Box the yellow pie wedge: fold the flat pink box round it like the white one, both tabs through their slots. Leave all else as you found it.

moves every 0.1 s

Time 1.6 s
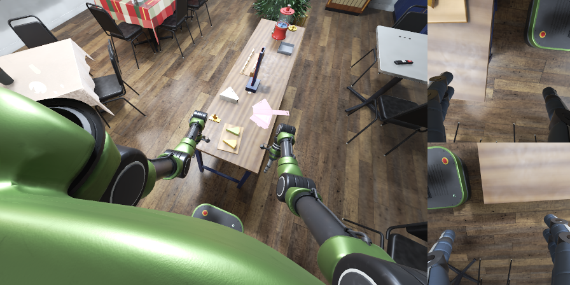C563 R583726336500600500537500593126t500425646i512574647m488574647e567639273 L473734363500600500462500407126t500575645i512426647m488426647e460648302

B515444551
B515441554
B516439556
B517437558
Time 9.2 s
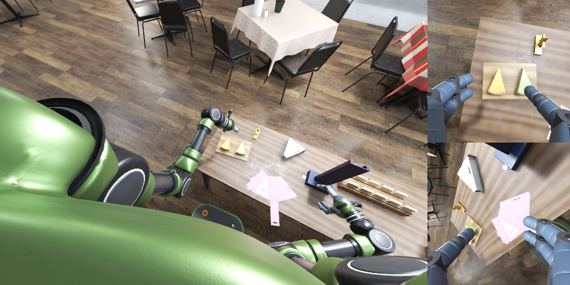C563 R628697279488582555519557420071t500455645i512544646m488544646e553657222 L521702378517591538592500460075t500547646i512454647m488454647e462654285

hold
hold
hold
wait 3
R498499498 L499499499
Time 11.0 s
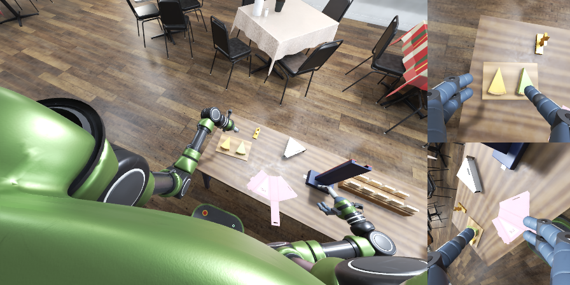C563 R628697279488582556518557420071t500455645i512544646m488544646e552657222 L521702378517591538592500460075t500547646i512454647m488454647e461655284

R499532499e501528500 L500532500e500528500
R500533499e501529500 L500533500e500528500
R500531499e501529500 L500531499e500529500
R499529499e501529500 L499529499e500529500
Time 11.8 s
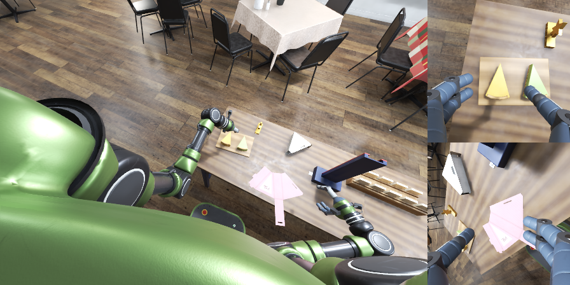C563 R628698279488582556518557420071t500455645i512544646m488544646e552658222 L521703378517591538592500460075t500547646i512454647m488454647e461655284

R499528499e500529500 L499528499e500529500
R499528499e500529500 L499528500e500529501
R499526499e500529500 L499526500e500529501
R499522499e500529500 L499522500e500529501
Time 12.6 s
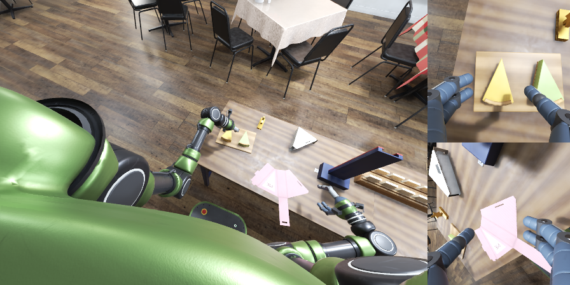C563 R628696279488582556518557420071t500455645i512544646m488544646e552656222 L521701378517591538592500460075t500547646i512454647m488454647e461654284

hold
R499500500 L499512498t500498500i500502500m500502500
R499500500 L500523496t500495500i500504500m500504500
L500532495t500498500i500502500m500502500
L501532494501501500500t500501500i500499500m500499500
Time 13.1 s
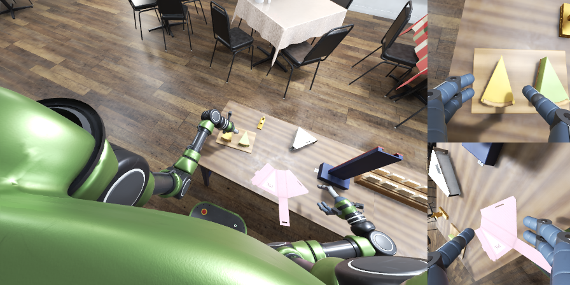C563 R628696279488582556518557420071t500455645i512544646m488544646e552657222 L521707378517591538592500460070t500544646i512457647m488457647e461654284

L500524495
hold
hold
hold
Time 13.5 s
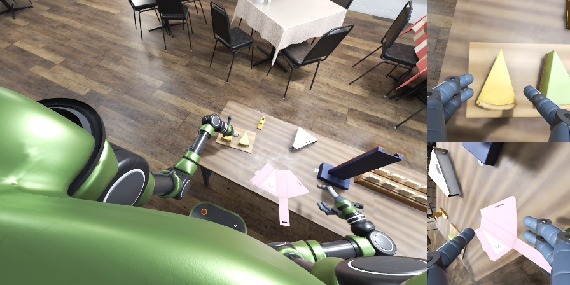C563 R628696279488582556518557420071t500455645i512544646m488544646e552657222 L521713376517591539591500460074t500546646i512455647m488455647e461654283

hold
hold
L500505500
L500511500499499499500
L500516500
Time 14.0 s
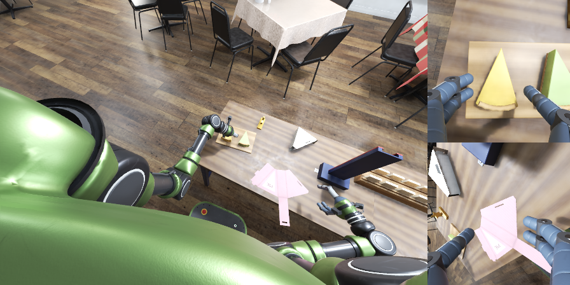C563 R628696279488582556518557420071t500455645i512544646m488544646e552657222 L521714377517591539592500460074t500546646i512455647m488455647e461654283

L500518499
L500518499500500500500
L500517499
L499512500
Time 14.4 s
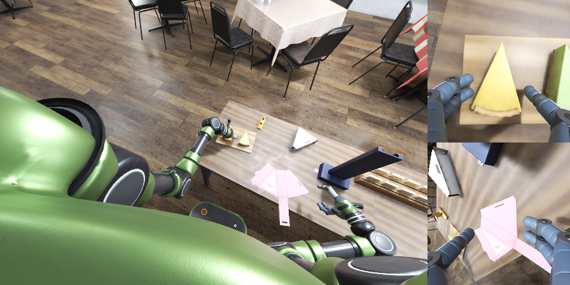C563 R628696279488582556518557420071t500455645i512544646m488544646e552657222 L521719376517591538592500460074t500546646i512455647m488455647e462654284

L499506500
hold
hold
Lt500496500i500504500m500504500
Lt500495500i500505500m500505500
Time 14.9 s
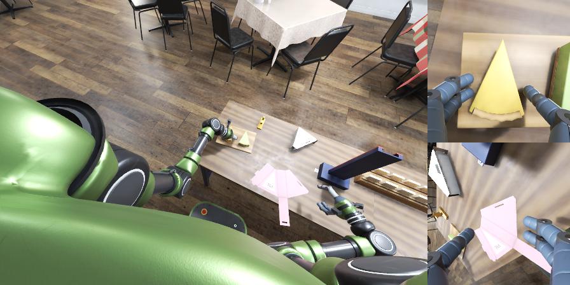C563 R628696279488582556518557420071t500455645i512544646m488544646e552657222 L521722377517591538592500460071t500544646i512456647m488456647e462654285

hold
Lt500495500i500505500m500505500
Lt500495500i500505500m500505500
Lt500495500i500505500m500505500
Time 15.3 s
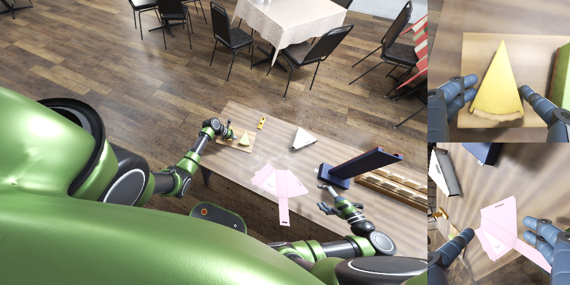C563 R628696279488582556518557420071t500455645i512544646m488544646e552657222 L521722377517591538592500460059t500538646i512462647m488462647e462654285

Lt500495500i500505500m500505500
Lt500495500i500505500m500505500
Lt500495500i500505500m500505500
Lt500499500i500505500m500501500
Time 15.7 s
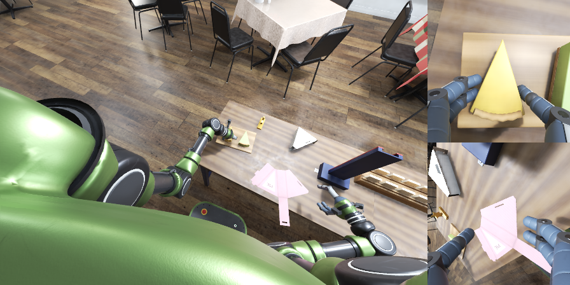C563 R628696279488582556518557420071t500455645i512544646m488544646e552657222 L521722377517591538592500460051t500534646i512468647m488464647e462654285

Li500505500
Li500505500
Li500505500
Li500505500
Lt500496499i500502499m500503499
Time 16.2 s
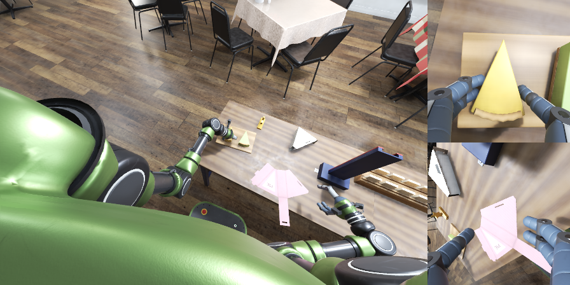C563 R628696279488582556518557420071t500455645i512544646m488544646e552657222 L521722377517591538592500460048t500534646i512472647m488465646e462654285

Lt500492498i500503499m500505499
Lt500490498i500504498m500506499
Lt500492499i500505499
Li500507499m500507500
Lt500493499
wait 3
Lt500492499i500507499m500507499
hold
L500500500
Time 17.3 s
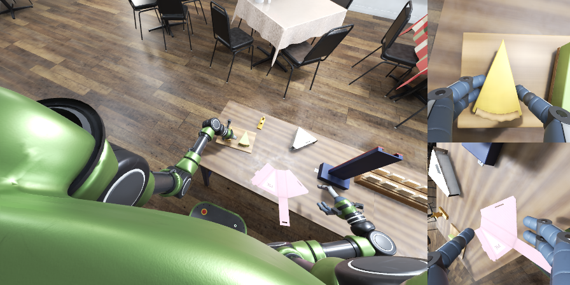C563 R628696279488582556518557420071t500455645i512544646m488544646e552657222 L521722377517591538592500460042t500530645i512474647m488467647e462654285

hold
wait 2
L500489499
L500479498
L502470491
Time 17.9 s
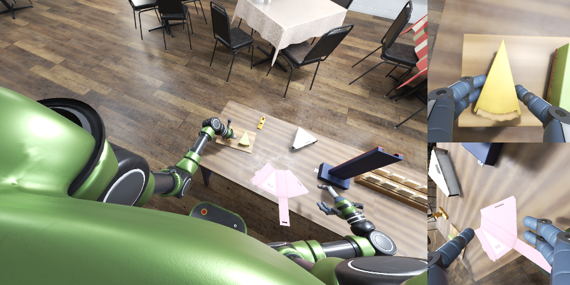C563 R628696279488582556518557420071t500455645i512544646m488544646e552656222 L522720376517591538592500460041t500530645i512475647m488468647e462654284

L505467481
L510467461
L515468443500501500500
L520474428t500492498i500508498m500506499
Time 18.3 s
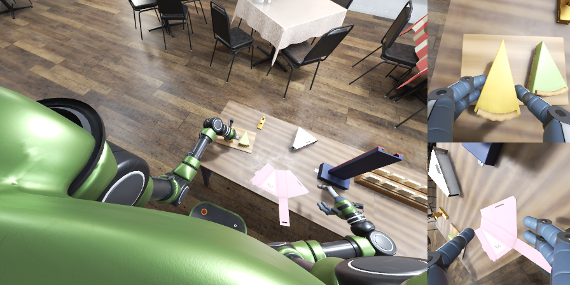C563 R628696279488582556518557420071t500455645i512544646m488544646e552656221 L524710367517591538592500460040t500529645i512475647m488469647e459655276

L522480420500502500500
L523487417
L523492416500502499500
L522500418500502499500
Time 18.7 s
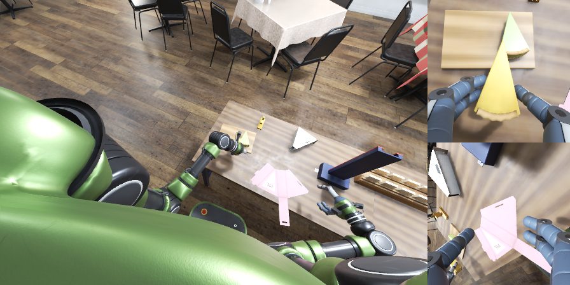C563 R628696279488582556518557420071t500455645i512544646m488544646e552657222 L532704342517591538591500459039t500529645i512475647m488469647e451657262

L521508422
L517514434
L513515448
L508511467
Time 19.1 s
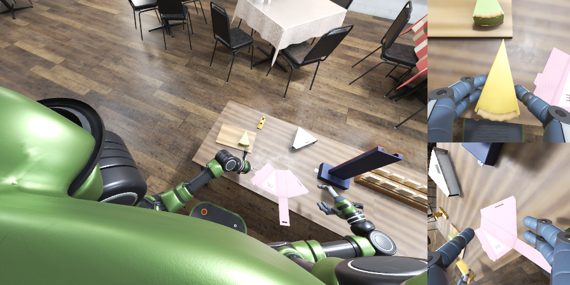C563 R628696279488582556518557420071t500455645i512544646m488544646e552657222 L538708321518591538591500458039t500529645i512476647m488469647e442656256

hold
hold
hold
L499499499500501500500
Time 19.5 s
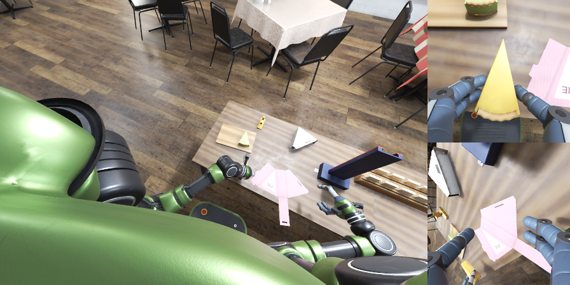C563 R628696279488582556518557420071t500455645i512544646m488544646e552657222 L539709316518591538590500457039t500529645i512476647m488469646e441655256

hold
hold
hold
B501492500
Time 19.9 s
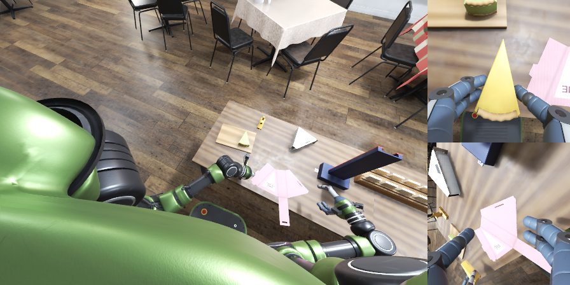C563 R628696279488582556518557420071t500455645i512544646m488544646e552657222 L539709316518591538590500457039t500529645i512476647m488469646e441655256

B502479499
B504464498
B506453497
B507445496
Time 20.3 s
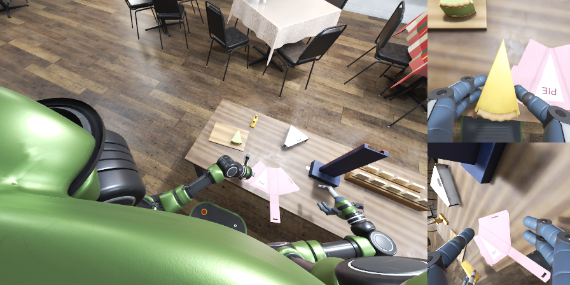C563 R629696279488582556518557420071t500455645i512544646m488544646e551657223 L540709316519591538590500457039t500529645i512476647m488469646e439656257

B507442496
B506444497
B505452498
B504463498
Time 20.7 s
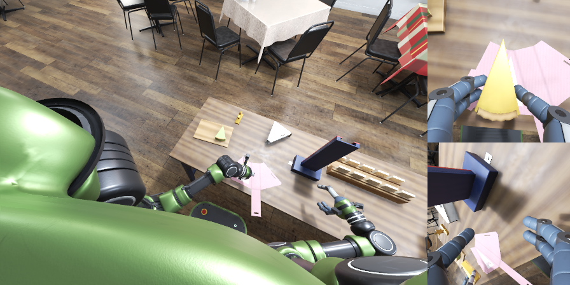C563 R627697279487582556517557420071t500455645i512544646m488544646e549657223 L538709317518591538590500457039t500529645i512476647m488469646e437655257

L496499500 B503478498
B501491499
Lt500494499m500506499
hold
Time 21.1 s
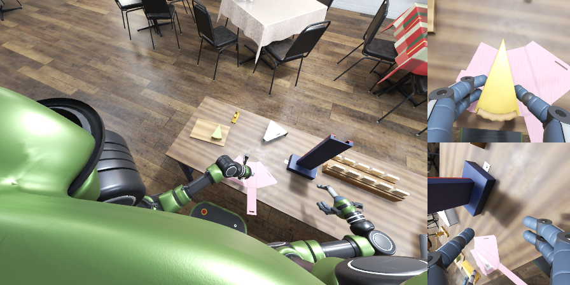C563 R627696279488582556518557420071t500455645i512544646m488544646e552656222 L539709316518591538590500457039t500529645i512476647m488470646e440655256

hold
hold
hold
hold
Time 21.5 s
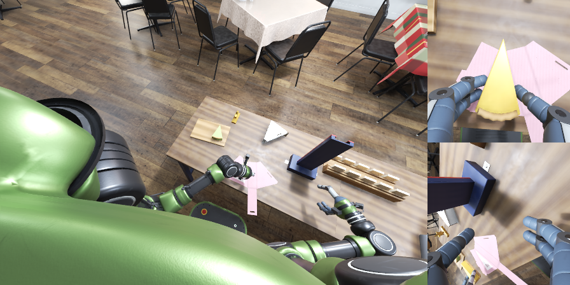C563 R628697279488582556518557420071t500455645i512544646m488544646e552657222 L539709316518591538590500457039t500529645i512476647m488470646e440655256

hold
hold
L499510498
L500520497500501500500
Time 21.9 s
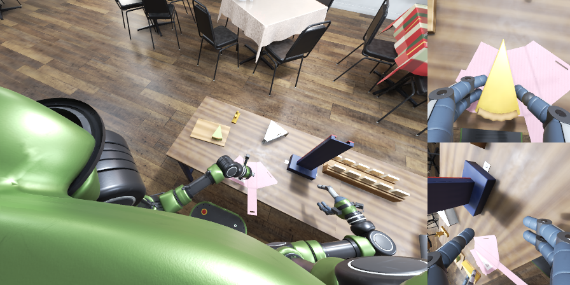C563 R628696279488582556518557420071t500455645i512544646m488544646e553657222 L539710316518591538590500457039t500529645i512476647m488470646e441655256

L500529497
L500530497
L499526498500501500500
L499520499
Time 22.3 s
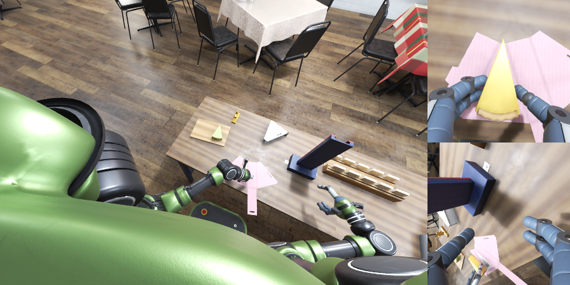C563 R628697279488582556518557420071t500455645i512544646m488544646e552657222 L540719316518591538590500456039t500529645i512476647m488470646e441656257

L499515499
L499512500
L500508499
hold
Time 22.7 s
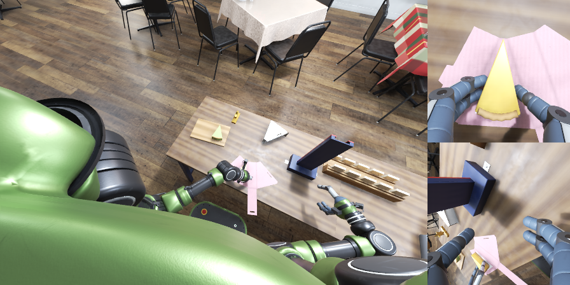C563 R628696279488582556518557420071t500455645i512544646m488544646e552657222 L540724316519591538589500455039t500529645i512476647m488470646e442656257

hold
L499500499
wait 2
Lt500497500i500504499m500503500
Lt500501500i500501500m500501500
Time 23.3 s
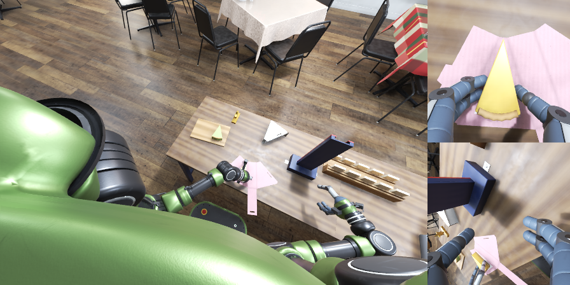C563 R628696279488582556518557420071t500455645i512544646m488544646e552657222 L540724315519591538589500455040t500530645i512476647m488470647e442656257

Lt500501500i500498500m500498500
Lt500502500i500497500m500497500
Lt500503500i500496500m500496500
Lt500508500i500488500m500492500
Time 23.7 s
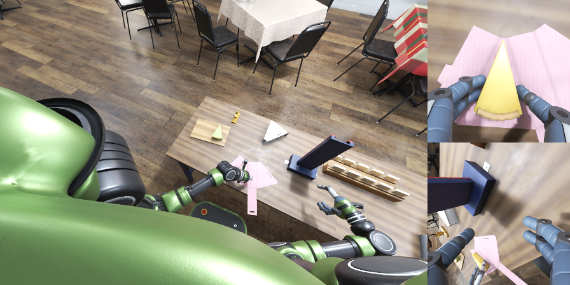C563 R628696279488582556518557420071t500455645i512544646m488544646e552657222 L540724315519591538589500455045t500532646i512473647m488467647e442656257

Lt500514500i500483500m500487500
Lt500511500m500491500
hold
hold
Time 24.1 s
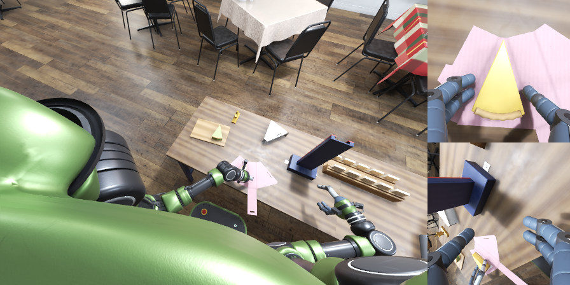C563 R628696279488582556518557420071t500455645i512544646m488544646e552657222 L540724315519591538589500455071t500545646i512457647m488457647e442656257

Lm500499500
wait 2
L499487500
L500475500500501500500t500504500i500495500m500496500
L506470499501508502500t500513500i500487500m500487500
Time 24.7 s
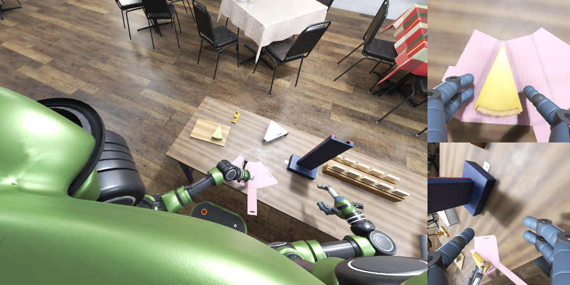C563 R628696279488582556518557420071t500455645i512544646m488544646e552657222 L540720316519591538589500455075t500547646i512454647m488454647e442656257

L512475498501517505500t500520500i500479500m500480500
L521485498502527508500t500524500i500477500m500477500
L527493498502535511500t500519499i500481499m500481499
L530499497501539512500
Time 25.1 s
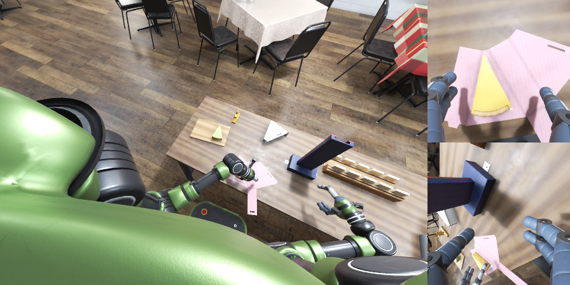C563 R628696279488582556518557420071t500455645i512544646m488544646e553657222 L546715315521592534572509432126t500573645i512428647m488429647e448656261

L532501496500541513500
L532502496499542513500t500501500
L532502496499542513500
L530503496499542513500
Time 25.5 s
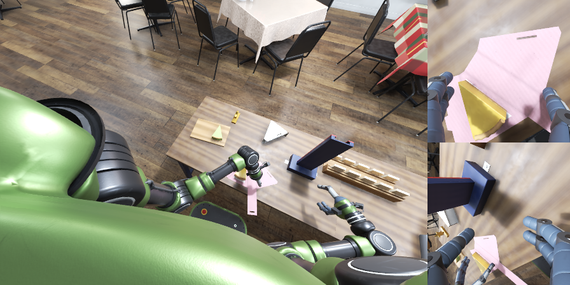C563 R628697279488582556518557420071t500455645i512544646m488544646e552657222 L557716314521595524533516407126t500575645i512426646m488426646e463656270

L529503495498542513500
L528503494498542513500
L528502494497542513500
L525503494497542512500
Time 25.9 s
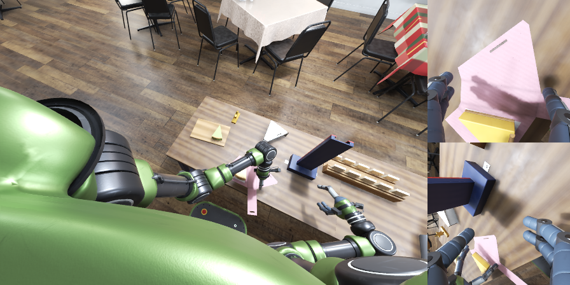C563 R628697279488582556518557420071t500455645i512544646m488544646e552657222 L564718312517597515492516402126t500575645i512426646m488426646e481651280

L523503493497542512500
L520503491497542511500
L518503490497542510500
L514503489497542509500
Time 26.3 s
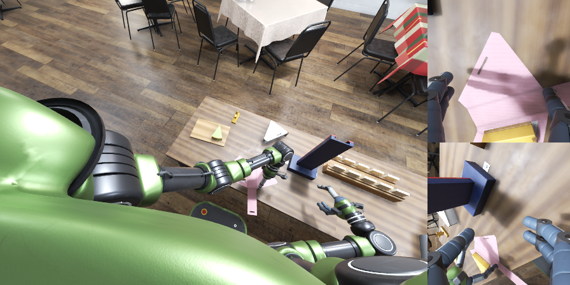C563 R627697279488582556518557420071t500455645i512544646m488544646e552657222 L572719309508600505442508419126t500575645i512426646m488426646e500641286

L511503489497543508500
L506503488498543507500
L502503487499543505500
L498504487500539504500
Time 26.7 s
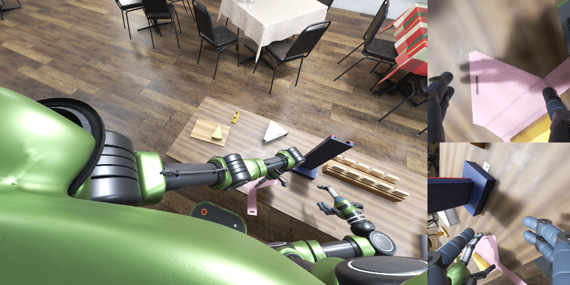C563 R627697279488582556518557420071t500455645i512544646m488544646e552656222 L574721306502600500412502453126t500575645i512426646m488426646e514629287

L496503488500533503500
L496502491500522502500
hold
hold
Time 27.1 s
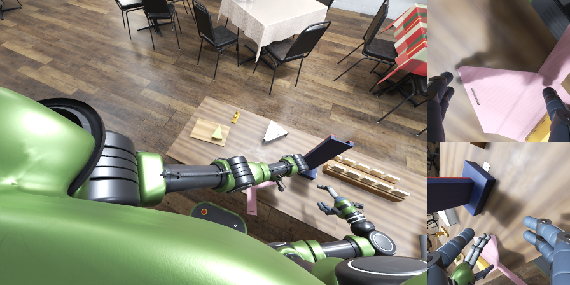C563 R627696279488582556518557420071t500455645i512544646m488544646e552657222 L574722303500600500403500476126t500575645i512426646m488426646e517628284

hold
hold
L492505499
L486510498501500499500
L483514497
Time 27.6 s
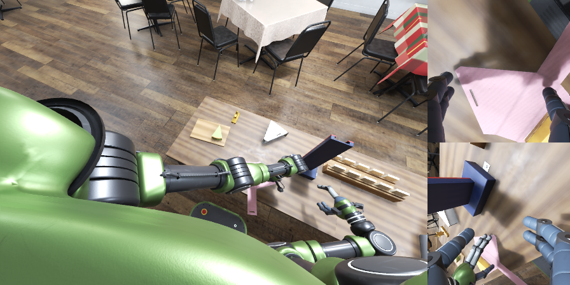C563 R627697279488582556518557420071t500455645i512544646m488544646e552657222 L572723303500600500403500476126t500575645i512426646m488426646e515629284

L485513497
L491509499500497500500
L497504501500494500500
L501501504500489500500
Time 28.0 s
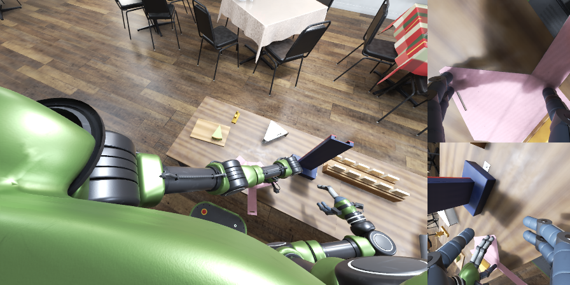C563 R628696279488582556518557420071t500455645i512544646m488544646e552657222 L569726303500600500403500474126t500575645i512426646m488426646e513632283

L502501506500484500500
L503501509500478500500
L502501511500473500500t500499501m500500501
L502501513500470500500i500500501
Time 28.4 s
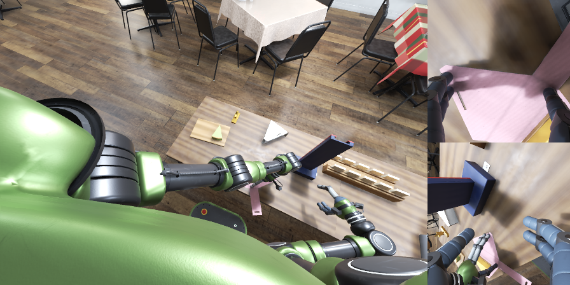C563 R628697279488582556518557420071t500455645i512544646m488544646e552657222 L571726305500600501410500456126t500576645i512426646m488426646e515628287

L500501513500469500500
L499501514500468500500
L496501515500468500500
L493501516499467500500
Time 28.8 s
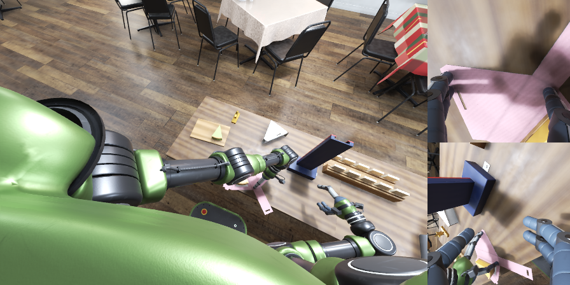C563 R628697279488582556518557420071t500455645i512544646m488544646e552657222 L571726310500600501429501429126t500576645i512426647m488426647e516626292

L491501517499467500500t500498501
L488501517500467500500
L486502517500468500500
L484502516500468500500i500500499
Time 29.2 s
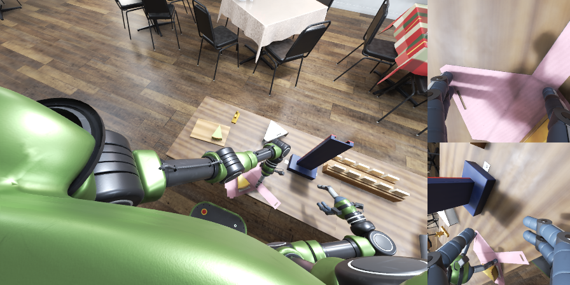C563 R627696279488582556518557420071t500455645i512544646m488544646e552657222 L569726315500600501457500410126t500575646i512426647m488426647e508632294

L482501516500468500500m500500499
L480501516500467500500
L479501517500467500500m500500499
L478501518500467500500
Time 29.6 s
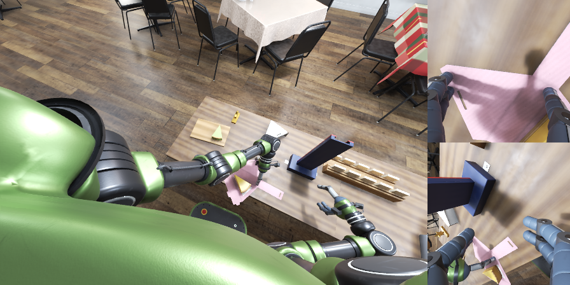C563 R628696279488582556518557420071t500455645i512544646m488544646e552657222 L564726319499600500486500401126t500576646i512426646m488426646e498639293

L477501518500468500500
L475501517500468500500
R498499501 L473501517500468500500
R490501509500498500500 L472501516500468499500t500497500
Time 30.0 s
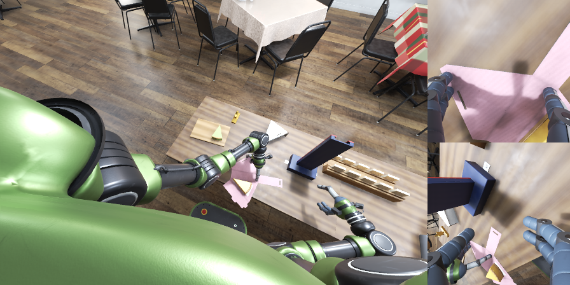C563 R628696279488582556518557420071t500455645i512544646m488544646e552657222 L557726326499600500524500403126t500576646i512426646m488426646e488645292

R479502520500496500500 L470501515501468500500m500500501
R463505533501493500500 L469501514501468500500i500500501
R449506542501491500500 L468501514500468500500t500498501i500501501m500501501
R438508545501490500500 L467501513500468500500
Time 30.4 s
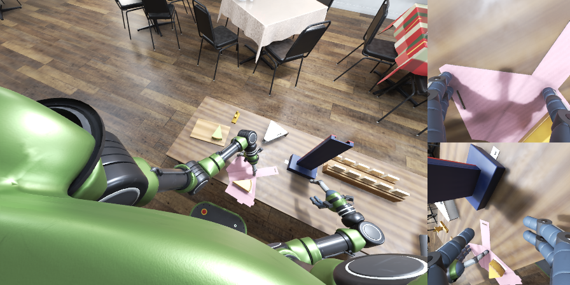C563 R619698287484582555522557421071t500455645i512544646m488544646e548656220 L548726330500600500555500417126t500575645i512425646m488425646e477650287

R431508544501489500500 L467501513500468500500m500502501
R425508539501488500500 L466501512500468500500
R421507534501487501500 L466501512500468500500
R419507527501487501500 L465502511500468500500
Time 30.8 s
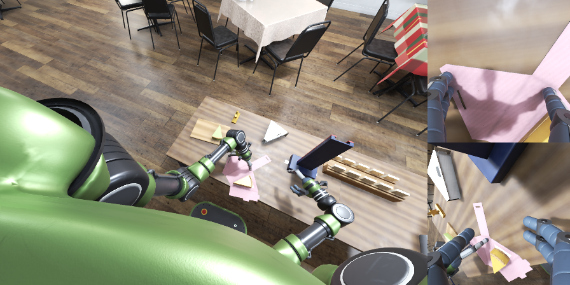C563 R600700299479582553531557424071t500455645i512544646m488544646e541655214 L539726334499600500577500436126t500575645i512426647m488426647e468653282

R417507520501487501500 L465502510500468500500
R416507512501487500500 L466501510500468500500i500502500
R416506505501487500500 L466501509500468500500
R421505497500488500500 L467501509500468500500
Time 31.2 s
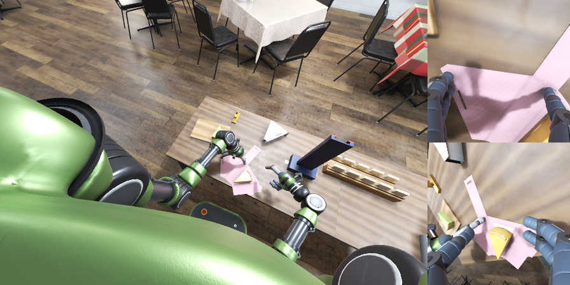C563 R574703306471582550541557429071t500455645i512544646m488544646e538653203 L529726338499600500594500466126t500575645i512426647m488426647e461656275

R429505492500488500500 L468502509500468500500t500499501m500501500
R442511493500491500500 L471502507501471500500i500500501
R456518499 L475502506501475500500
R472526504500497501500 L480502504501481500500
